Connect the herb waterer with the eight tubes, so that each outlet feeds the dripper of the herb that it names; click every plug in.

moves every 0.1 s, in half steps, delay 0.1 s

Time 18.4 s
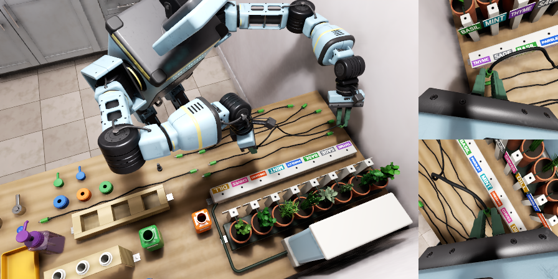C562 R548702344541590488498488401013e456648319 L631716374516584448403523507013e596674476

R565498509499512486500 L508512491481470507500e502504513
R567500506499510486500 L511514490483470508500
R572502497501510484500 L512512488483472508500
R578504487501512484500 L512512484484476507500
R586506475501512484500e549520523 L514512481488478504500
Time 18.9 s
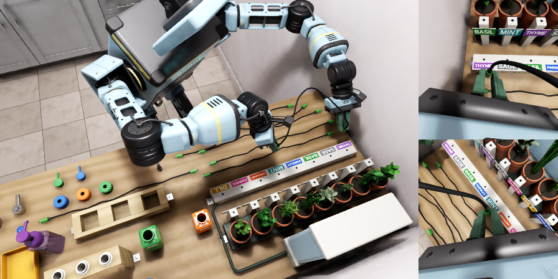C562 R567702345552584484485490402013e469651325 L633720371525576440404514477013e596676477

R593510468502514482500e553522528 L516512477488480504500
R597512461500514481500 L516514477490482505500
R600512456499512483500 L517514475491484504500
R601514454499512483500 L517512473491484504500
R597512456500514481500 L517512475491484504500
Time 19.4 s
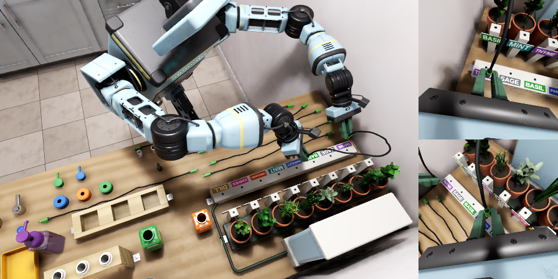C562 R593706335561576477472494404013e485661334 L638723364533571438409507460013e596679471

R583510464501512484500e558540554 L514512481491488504500
R565506470498510487500e550530556 L511508486493490503500
R559504473497508489500 L510506487494490501500
R542504481500506493500 L507504488496492500500
R520502491500502496500
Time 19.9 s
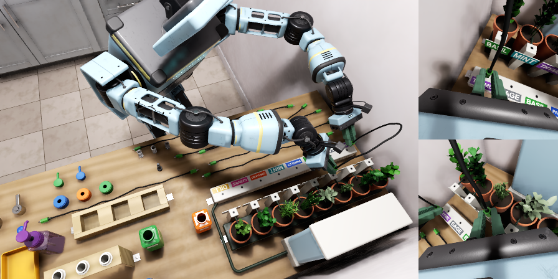C562 R613708327568568471462498407013e499671350 L641726360538568437414501449013e595682467

L498500499500500500500
hold
L500500500
hold
hold
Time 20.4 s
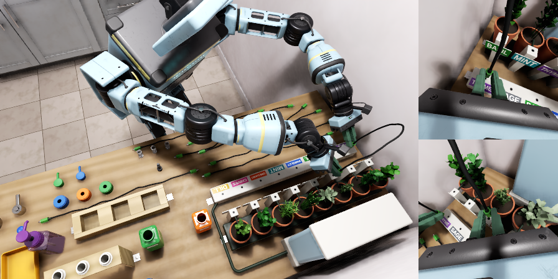C562 R614708326568567471462498408013e499672350 L641726359538567437414501449013e595682466

R500500500
hold
R501506503 L500504500
R501518506503500499500 L498516499
R500526507 L498524499
R500522504 L500520500e499502497
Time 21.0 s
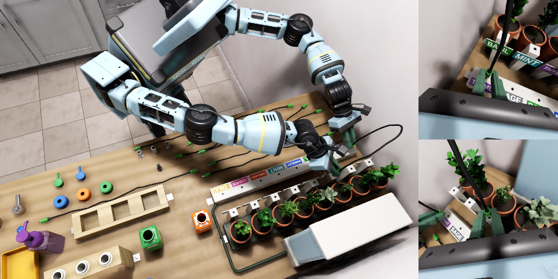C562 R614712327568567472462500408013e499673350 L641729359538567437414501449013e595683466

R501518503 L500516500
R502518501502500501500 L500518500
R500524500 L500528500502500501500
R500532500501500503500 L500534500503500502500
R500546500501500506500 L500552500505500503500
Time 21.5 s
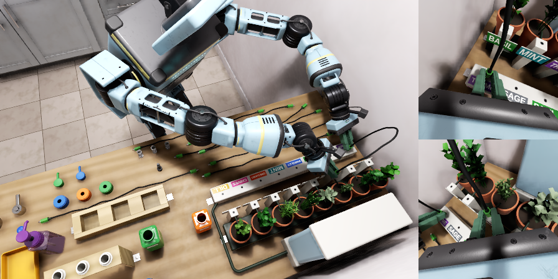C562 R614715327569566472462500408013e500676350 L641732359539567436414501449013e595684466

R502560501504500509500 L500570500509500505500
R502568501 L501578498
L500572500
R502554501 L500562500
R500538500504500512500 L500546500511500509500
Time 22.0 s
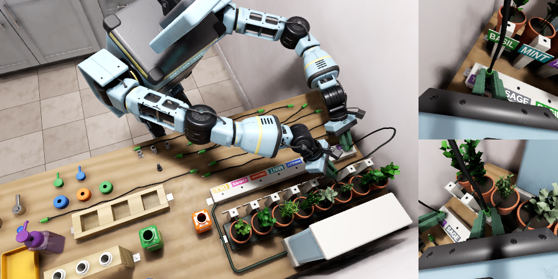C562 R614717327570565471462500408013e500678351 L641734359540565435414502449013e595687465

R500522500504500509500 L498526499509500508500e500494496
R500506500503500507500 L498506499507502504500e501486498
R500498500 L498496499
R500496500 L498494499503500502500
hold
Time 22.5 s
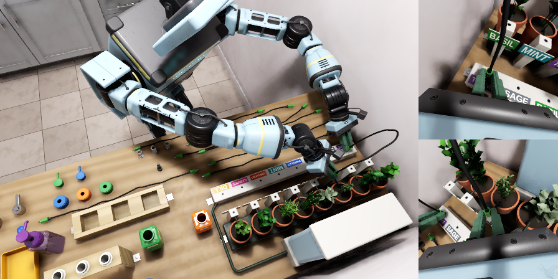C562 R614717327568568472462500408013e500676350 L641734359538568437414501449013e595685466

hold
hold
hold
R499496502498500499510 L497494501498500499510
hold
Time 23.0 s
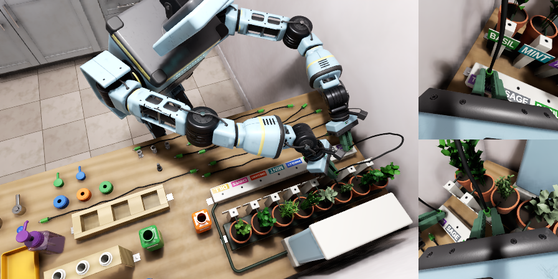C562 R614716327568568472462500408017e500676350 L641733359539567437414501449020e595684466

hold
hold
hold
R485494505 L493496512
R464482513e463460446 L483484527
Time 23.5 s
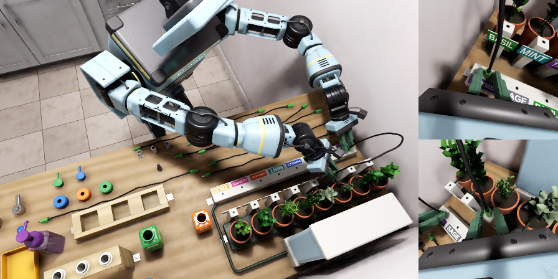C562 R613715328568567472462499408023e498674348 L640733360539567437414501449023e595684467

R450476516502500501500e457450443 L477474537502502501500
R444478522e454450448 L475476536503502499500
R430484530501498503500 L479478530503502499500
R415492535500498507500 L484482526506504499500
R406492538500498507500 L486480522507506497500
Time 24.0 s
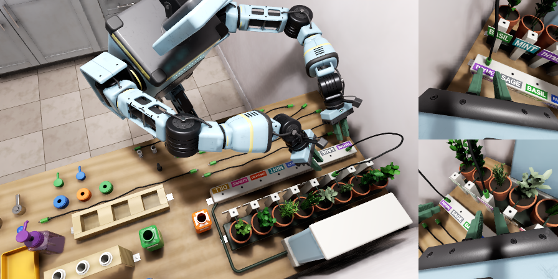C562 R596710335567569472463499407023e484661333 L635726369538568438413503450023e596680478

R402490541500498507500e437456461 L485480521507506497500
R399490541500496507500e438458467 L484480523507506500500
R399492541502496508500e440462472 L484480523507506500500
R403492539502498508500e445466478 L487480520507506497500
R405496536501498510500e449474480 L486486519508506498500
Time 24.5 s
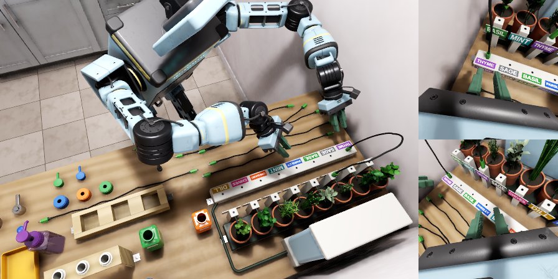C562 R569707346564573474465497406023e467650324 L631720375536572440411508456023e596677484

R418498530499496513500e459478487 L488486516512510496500
R431502521501494517500e468482492 L490494513518512494500
R446506511501492522500 L495498509520516494500
R458512503501490524500 L497502505523520493500
R465514495500490526500 L498508503526522492500
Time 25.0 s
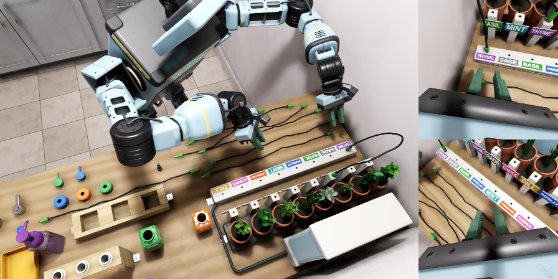C562 R551708351553582478472492404023e458646321 L629718378533579448406519470023e596673483

R469514493500490526500 L497508501527522491500
R472514492502490527500 L499506502528522489500
R470516491501490529500 L499506502530522490500e497480467
R470514491499490528500 L499508502529522492500
R470514491500492526500 L500506500527522491500
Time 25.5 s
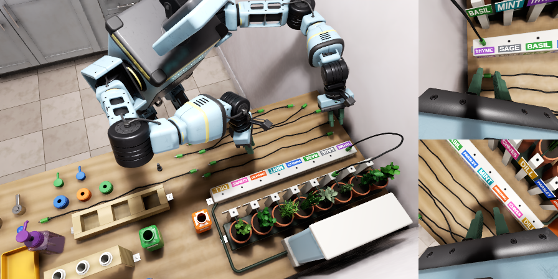C562 R543712348532593482484487402023e458646321 L628720379531588463405532498023e595669474

R469514493500492526500 L501508503527522491500
R469514493499490528500 L501506503528524489500
R470514491499490528500 L501504503528524489500
R469512490500490526500e509500505 L501504503529522492500
R469512490500490526500e509500505 L501506503529522492500
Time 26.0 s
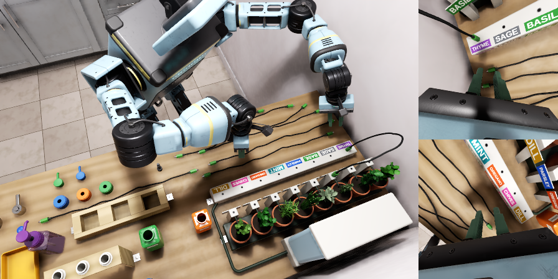C562 R534715346509598484496485401023e460647322 L629722380533592480412538528023e594667466

R470510491500492526500e511502505 L499506502527522491500
R470512491502492527500 L501504503527522491500
R469512490502490527500 L501504503528522489500
R470512488500490526500 L502504501528522489500
R469510490499490528500 L502502501527522491500e488490469
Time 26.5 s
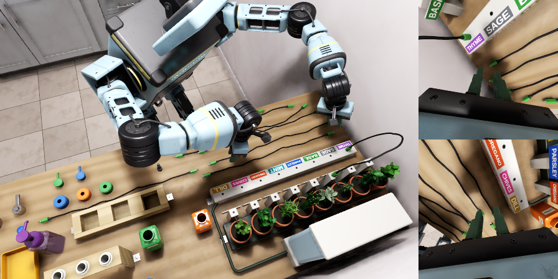C562 R526719343485598485509487401023e463649322 L629723380540592497424535555023e591665457

R470510491499490528500 L502504501527522491500
R470510491500490526500 L502504501528524489500
R470510488500490526500 L502504501529524492500
R470508488500490526500 L502502501529522492500
R470508491499492528500 L503502502527522491500
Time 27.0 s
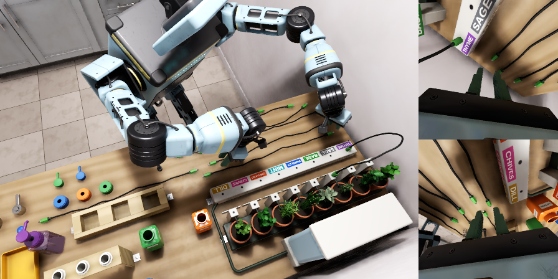C562 R518721341465592484520490403023e466651323 L630724381547588510440524576023e589664451

R470510491499492528500 L503504502528522489500
R473518490500490526500e518508509 L502512501528522489500
R477530491500490526500 L500526500527522491500
R487554494500490526500 L499552502527524491500e491514476
R496574500500490526500 L500572504527522491500
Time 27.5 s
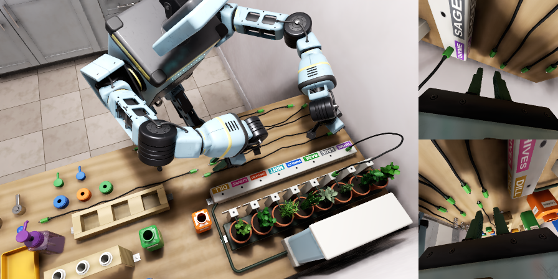C562 R511729339442579479531498405023e474657326 L630730381560577521462505592023e585666443

R499554502499494516500 L499554502518514494500
hold
R500500500
hold
R498502499 L502504501
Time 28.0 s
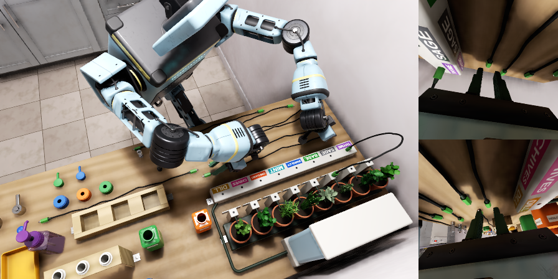C562 R510736339437575477534500406023e478663327 L630737382563574523468498595023e585669441

R485512493 L514514504
R471522489 L523524509500502500500
R475530491 L519530507
R487530494 L510530504500502500500
R495524497 L503524502
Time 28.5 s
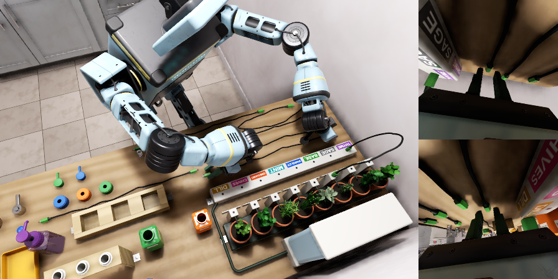C562 R506742337437575477534500406023e475665324 L633743383563574522469498595023e586673441

R498514499 L502512501
R500506500 L500506500
hold
hold
R500504500500498500477 L500502500500500500477
hold
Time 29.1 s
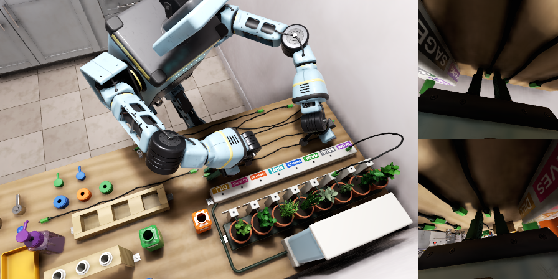C562 R506743337437575477534500406023e475666324 L634744383564574522469499595023e586674441

R499504502502500501500
hold
hold
R499504502
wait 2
R501466503507500485500 L497466498495500516500
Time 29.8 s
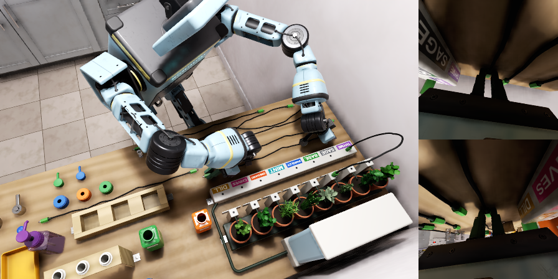C562 R506743337437574477534500406013e476666324 L634744383564574522469499595013e586674441

R503432502511500471500e444442477 L493430496491500530500
R504422500512500465500e429436475 L491418495486500534500
R503434499514500466500e426452476 L489436495488500535500
R504440498514500466500 L491442492488500535500
R504442498512502465500 L489442491488500535500
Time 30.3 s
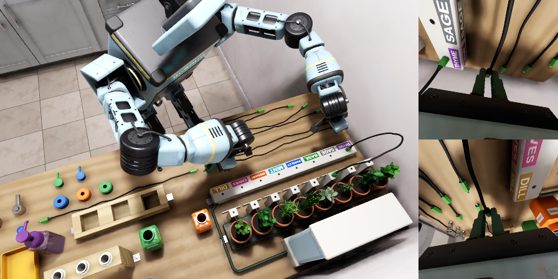C562 R507725336463592486534500406013e457653318 L631727381538592513469499595013e587666447

R504446498510504469500 L490444494486496531500
R506452499507506469500 L490448494485492528500
R508462502503510472500 L491458495484486523500
R510470504501514475500 L492464498482482517500e503484511
R509478505499516478500 L494470499480476514500
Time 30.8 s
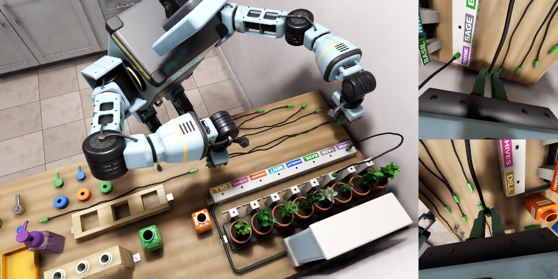C562 R508713336489599493527496404013e441650314 L629714380514599501460504591013e587663448

R510480506496520479500 L494472499478472512500
R511484505495522478500 L493476500479472511500
R513486506495520478500 L496476500480472509500
R517488506495520478500e483486504 L495478497479470511500
R524490507496522479500 L494480494479470511500
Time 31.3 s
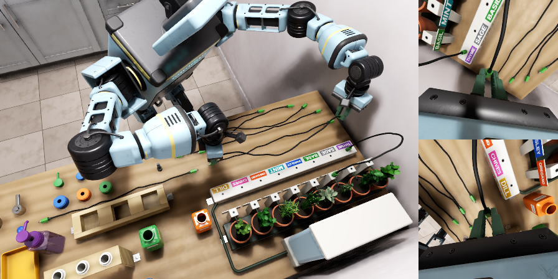C562 R512709338509599489506488401013e435647314 L627707379506599484436516575013e590662457

R535496508495522478500 L491484492479472511500
R549502509495522478500 L488488488479472511500
R562510510496524476500 L489494484480470509500e506498529
R573514512494524475500 L489498479480470509500
R577516512494524475500 L488498478479472511500
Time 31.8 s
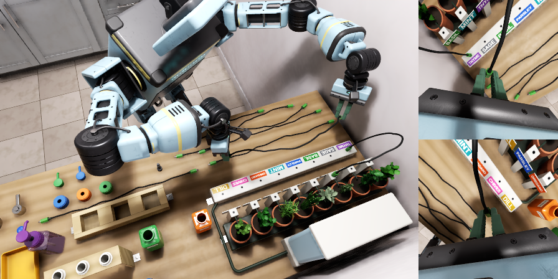C562 R526710340526594480481485403013e443646316 L624704375504594467416521550013e592662464

R579518513494524475500 L486500480479472511500
R577518512494524475500e565498524 L488498481479472511500
R577516512494524475500 L488498478479472511500
R577516512494524475500 L488498478480470509500
R576516509494524475500 L490500478480470509500
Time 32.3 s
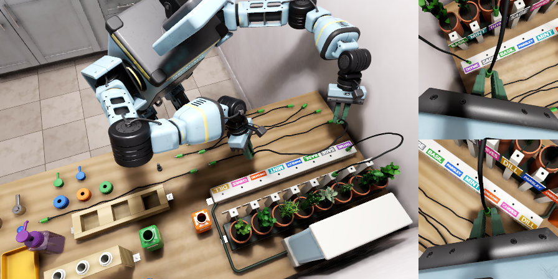C562 R548715344541585467456487411013e461647322 L620704370507587451404519521013e594664470

R570516505495524478500 L494500471479472511500
R564516499495522478500 L502502459479472511500
R556518490495520481500e545518523 L512506442479472508500e493504472
R548518480495518481500e533516518 L521512428480472509500
R540518473496516483500 L529514415480472509500
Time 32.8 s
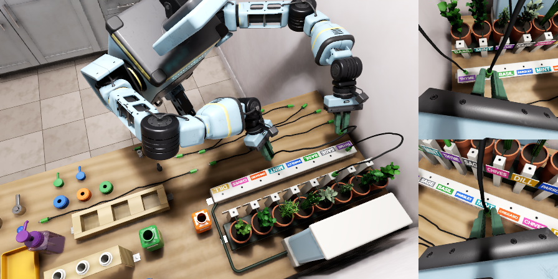C562 R565719343549574454437494423013e475652329 L622705356514577437401511491013e593666465

R534518467495514485500 L536518403481472507500
R531518465497514486500 L540518400481472507500
R527516467497512486500 L538516408481474507500
R517510480498508492500 L524510442486484503500
R504504493 L510504480
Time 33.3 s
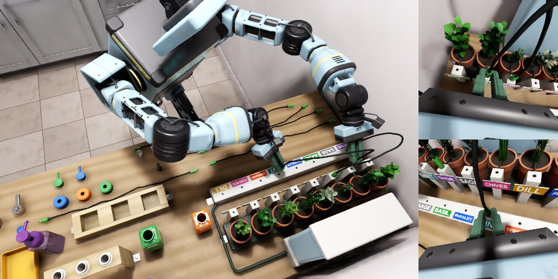C562 R572724335551567446428500431013e480659330 L631709333524568430405501468013e586674442

L503498499498498499500
hold
R500500500 L500500500
hold
hold
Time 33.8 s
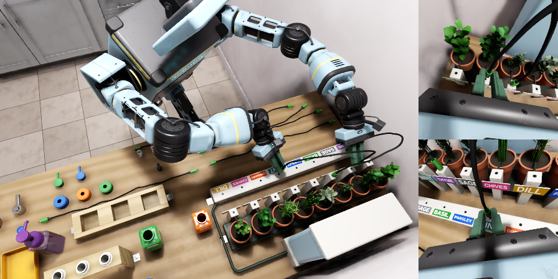C562 R572724335551567446428500431013e480659330 L631709333525567430405501468013e586674442

hold
hold
hold
R502514501 L500514500
R502526501501500498500e508512502 L499526502502500501500
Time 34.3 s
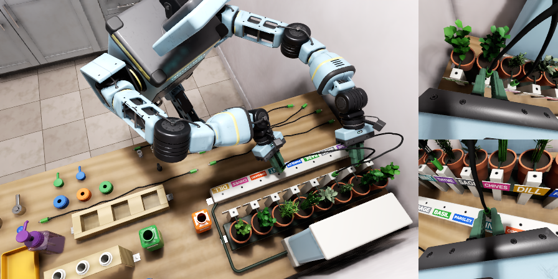C562 R572725335551567446428500431013e480660330 L631710333525567430405501468013e586674442

R502528501e506512501 L499526502
R502520501e503510499 L500518500
R500518500e503510499 L500518500
R500518500e503510499 L500522500
R500526500e508514502 L500532500502500501500
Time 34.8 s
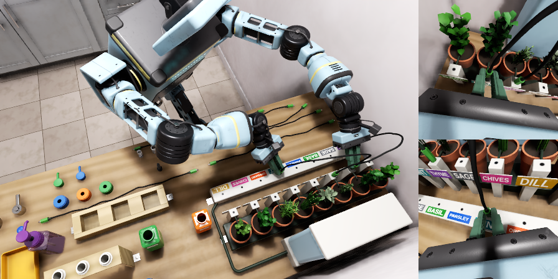C562 R573730335552567446428500431013e481662330 L631715333525567430405501468013e586677442

R502538501502500504500 L500548500505500503500
R502550501 L498566499510500504500
R503560499507498507500 L498582499
R502554501 L498582499515502507500
L500572500
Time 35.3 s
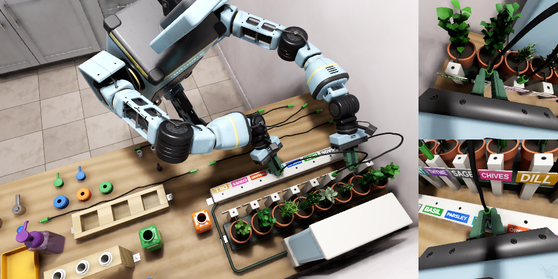C562 R573732335553564445428501431013e482665330 L631718333526565428406502467013e586680441

R502540501 L500554500514502508500e494508491
R502526501508498510500 L500536500512502507500e496496491
R502512501506500506500 L499516502510500504500
R502498501504500505500 L499498502506500501500
R500496500 L499494502
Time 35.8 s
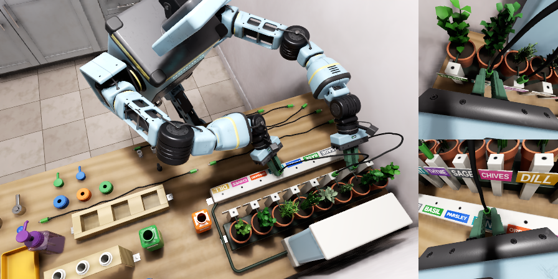C562 R573732335552565445428500431013e482664330 L631718333525566429405501467013e587678442

hold
hold
L499494502
hold
R499496502500500500510 L499494502500500500510
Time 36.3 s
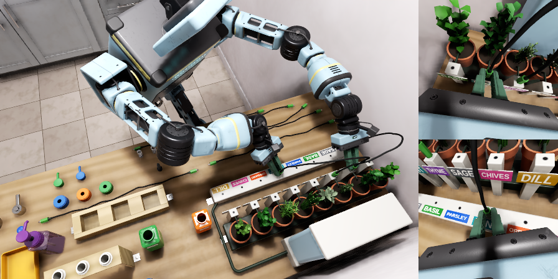C562 R573732335551567446428500431013e481664330 L631718333524567430405501468013e586677442

hold
R499498502
Re501494503
hold
hold
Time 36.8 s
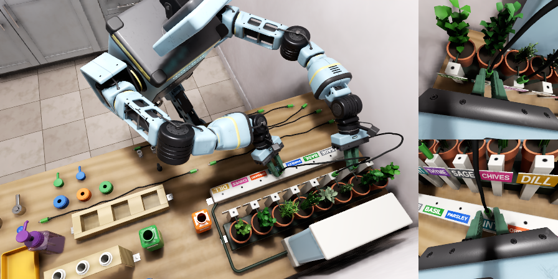C562 R573732335551567446428500431023e482663330 L631716333525567430405501468023e586677442

hold
hold
R492494509 L497498512
R471476532 L484480544
R456460548499498502500 L473466575503502499500
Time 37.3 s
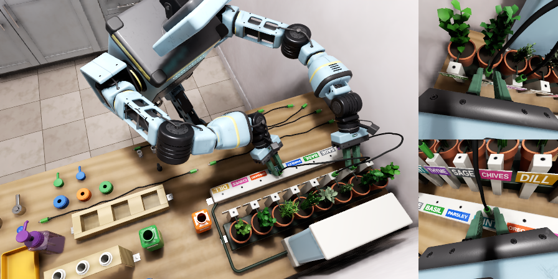C562 R570730338551567447428500431023e481661330 L630715337525567430405501468023e589674448

R457458547501496506500e485458502 L466470594506504499500
R463464538502496508500 L464480597509506496500
R467468531503496511500e493482503 L464486597511508497500e515472598
R469472531503494511500e487472502 L466490594512510496500e506476590
R469476528503492514500 L470492583513512494500e502484577
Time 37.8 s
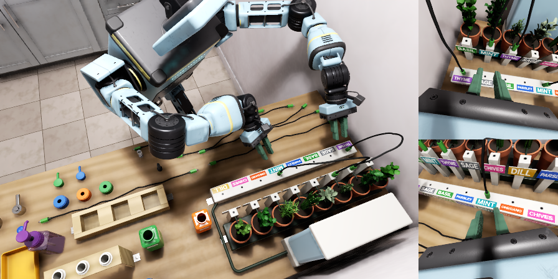C562 R560720349549572450431496428023e477652330 L620709363523572434404506473023e595666475

R469482523504490517500 L478498571518514494500e499486556
R472490515505490519500 L488504554521516492500e498490529
R474496508505488522500 L498508538522518490500
R475506503508486526500 L505514526525518490500
R474506500507484528500 L510514518526520488500
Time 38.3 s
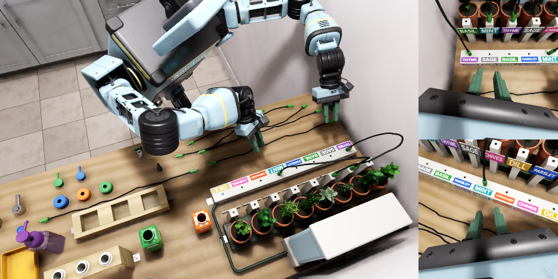C562 R552717353539582458441487420023e473648329 L618710377520581445402518490023e595664483

R472508499507484528500 L509516515528522489500
R474508500507486528500 L511514516528520489500
R472508499507486528500 L511514516527520486500
R472508499507484528500 L511514516527520486500
R472506499507484528500 L512514515526520488500
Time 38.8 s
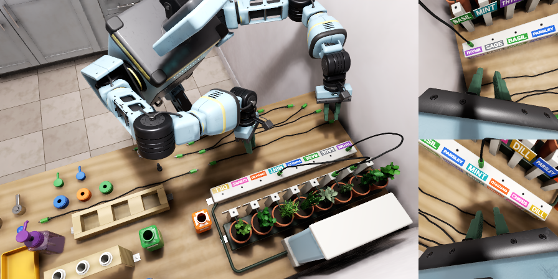C562 R544719353521593468458479411023e470649327 L621714381522590463406529516023e594662477

R472506499506486529500 L512514515526520488500e496490476
R472506499506486529500 L513514517527520486500e495488478
R472506499507484528500 L513512517527522486500e495490478
R471506498507484528500e503502502 L513512517526522488500e496492479
R471506498507484528500 L512512515526520488500
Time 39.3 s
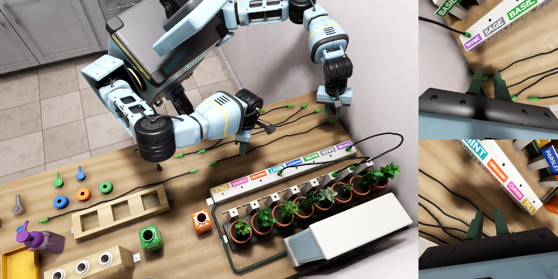C562 R536721352499597476478476405023e471650326 L625717386527594482416533542023e593659471

R472504499507486528500 L514512516526520488500
R472506499507486528500 L514514516526520488500
R473504498505484526500 L514512516526520488500
R471504498505484526500 L511510516527520486500
R471504498507486528500 L513510517527520486500
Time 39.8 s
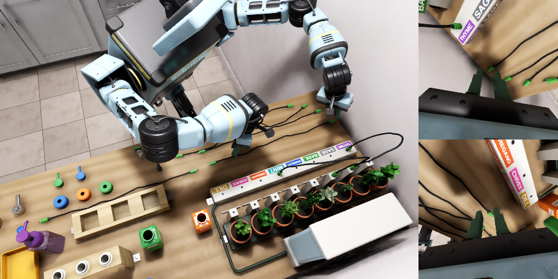C562 R528722352478595480498479402023e473653327 L628720390537593499430528566023e592659465

R472502497507486528500 L514510516526520488500
R472502497507484528500 L515510514526520488500e493492481
R472502497507484528500 L515510514526520488500
R472502497506484529500e514502511 L515508514526522488500
R473506498506484529500e517492518 L514512516526522488500
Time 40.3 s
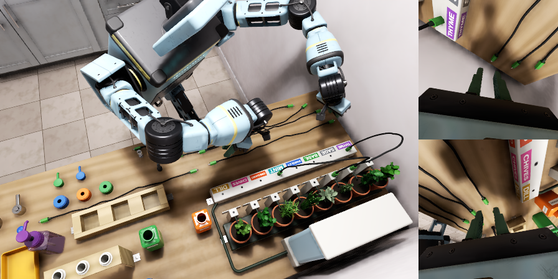C562 R520723351456588481518487402023e477656328 L633723394549586513448516584023e590658460

R477514500505486526500e522500518 L512522515527520486500
R481532500505486526500e526518516 L508538510527520486500
R488560500507484528500e536546518 L503564507526520488500e505538477
R497570501506486525500e539556517 L501572503522518490500e506552483
R500544500 L501544503513510494500e504532490
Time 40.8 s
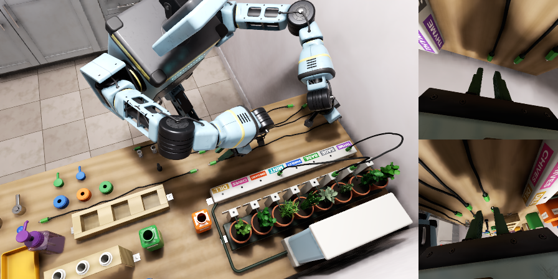C562 R516734351438575478533499406023e485663333 L634736397562575523466499594023e590665455

R500512500501498503500
L497498501
hold
R497504498 L504506500
R482516491500498500500 L517518506500502500500
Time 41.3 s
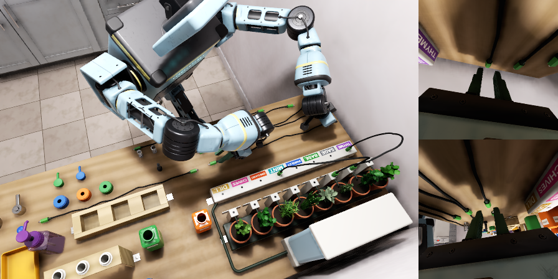C562 R516736351437575478534500406023e485665333 L635737397563574523467498594023e590666454

R471526489 L524528507
R476530490 L517532506
R487530494 L508526502
R494524499500498500500 L502520501e504522505
R500512500 L500512500e504518509
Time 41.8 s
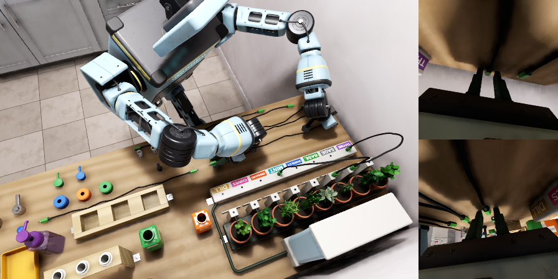C562 R511743349438574477535500406023e483668330 L638744398563574522468498595023e592671455

R502504501 Le502512504
hold
hold
R502504501500500500477 L500504500500500500477
hold
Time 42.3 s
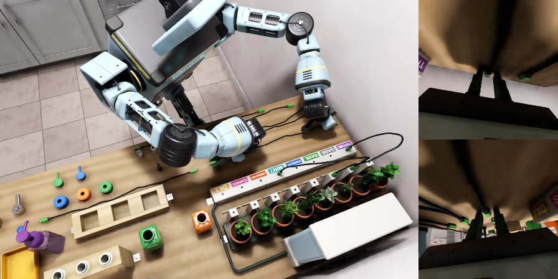C562 R511743349438574476535499407017e483668330 L638744398564574522468499595023e592673455

hold
hold
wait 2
R498468499507500485500 L496468495495502516500
R498434496512500472500e443438467 L488434493489502529500
R491424492514502466500 L477420488487500532500
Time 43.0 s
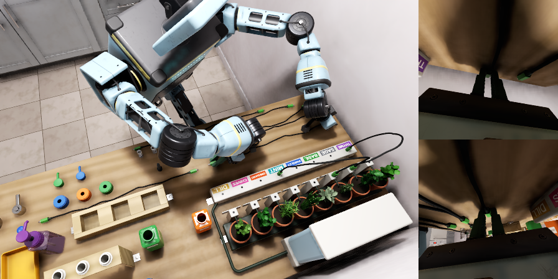C562 R511739349443579478536500407013e477661327 L638740397558579520469499595013e593669459

R482436491513500468500 L470436484489500533500
R481442486513500468500 L470442479489500533500
R483444485513500468500 L469446478489498533500e493476503
R485448486512502470500 L471448482487496532500
R487452487511504471500 L474450482486494527500
